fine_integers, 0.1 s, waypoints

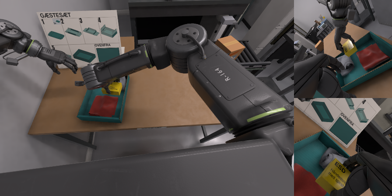R 483 129 905, -5 0 -100, 98 -19 -5, 55, tips 13 7 104, 17 75 106, 3 74 105, -10 74 102, -23 73 92. L 539 313 977, 0 0 -100, 0 100 0, 60, tips 13 -3 104, 18 -76 105, 3 -76 105, -11 -75 103, -23 -74 92. Base. Head -7 60. Camera 120 -5 1398, 49 -6 -87, -12 -99 0
48286,12935,90524,-23957,-19808,566,5488,1296,698,10448,1732,7489,10631,335,7403,10542,-1033,7383,10217,-2306,7252,9181,53865,31302,97689,68,31398,-5,6003,1252,-302,10429,1759,-7569,10543,321,-7561,10533,-1086,-7543,10261,-2281,-7415,9191,0,0,0,-1194,10497

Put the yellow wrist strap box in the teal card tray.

48175,14565,87342,-23851,-19648,813,4049,1268,2328,10290,1722,7116,10684,305,6555,10450,-991,6994,10217,-2300,7334,9170,53872,31280,97652,238,31380,-86,5963,1259,-311,10431,1755,-7589,10542,325,-7580,10535,-1082,-7550,10258,-2359,-7708,9062,1,89,2,-1228,10489
